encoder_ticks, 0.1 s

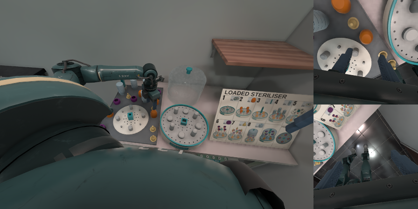R joints 105 52 -85 112 -75 102 -118, 403 -213 357, 0 0 -100, 0 -100 0, 110. L joints 57 66 -70 111 -105 85 23, 402 315 135, -2 -1 -100, -34 -94 1, 60. Torso joints 491. Base. Head 36 49. Camera 92 47 596, 53 39 -75, 59 -80 0
3238,2644,1081,3327,1193,3205,704,110,2699,2800,1253,3307,857,3020,2311,60,491,0,0,2048,2462,2602

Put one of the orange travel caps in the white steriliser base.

3238,2644,1081,3327,1193,3205,705,110,2685,2784,1235,3293,836,2995,2305,60,491,0,0,2048,2462,2602
